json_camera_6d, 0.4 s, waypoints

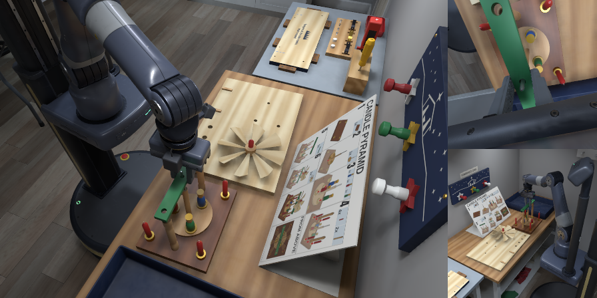R -91 57 687, -6 61 79, 94 31 -17, 27. Base. Camera 774, 0 -64 -77
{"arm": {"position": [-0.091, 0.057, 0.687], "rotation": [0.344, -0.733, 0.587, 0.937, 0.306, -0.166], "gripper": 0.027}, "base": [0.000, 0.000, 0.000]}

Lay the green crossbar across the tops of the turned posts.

{"arm": {"position": [-0.092, 0.064, 0.695], "rotation": [0.344, -0.730, 0.590, 0.937, 0.310, -0.161], "gripper": 0.018}, "base": [0.000, 0.000, 0.000]}
